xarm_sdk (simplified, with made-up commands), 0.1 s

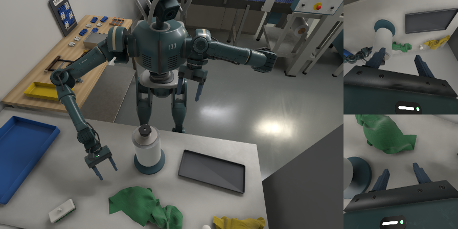R 602 -234 72, 54 40 -74, 60 -80 1, 64. L 360 132 369, 48 -15 -86, 52 84 15, 80. Base. Camera 900 46 938, -60 2 -80, 0 100 3
right.set_servo_cartesian([602.1, -234.2, 71.6, 179.6, -42.2, 37.2])
right.set_gripper_position(498)
left.set_servo_cartesian([360.0, 132.0, 369.0, 170.3, 28.7, 143.5])
left.set_gripper_position(616)
base.move(0.0, 0.0, 0.0)

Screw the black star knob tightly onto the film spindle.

right.set_servo_cartesian([594.6, -251.8, 70.6, 179.6, -42.2, 35.7])
base.move(0.0, 0.0, 1.6)
